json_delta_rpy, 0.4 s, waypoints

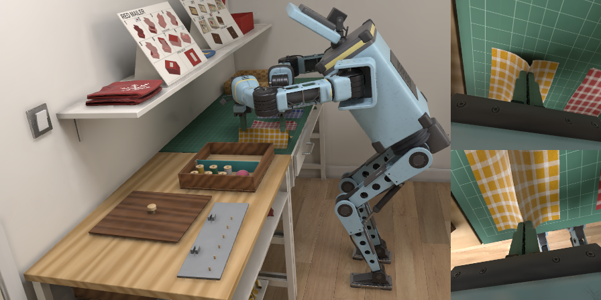R 377 152 65, 0 1 -100, 0 -100 -1, 2. L 558 151 65, 1 -1 -100, 0 -100 1, 2. Base. Camera -51 2012 749, 33 -87 -37, -94 -31 -11

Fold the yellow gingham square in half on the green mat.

{"right": {"position": {"x": -0.2, "y": 4.7, "z": 31.1}, "rotation": {"roll": -0.2, "pitch": -0.2, "yaw": 0.1}}, "left": {"position": {"x": -0.2, "y": 5.9, "z": 30.8}, "rotation": {"roll": -0.1, "pitch": 0.2, "yaw": -0.2}}, "base": {"forward": 0.0, "left": 0.5, "turn_left": 0.0}}
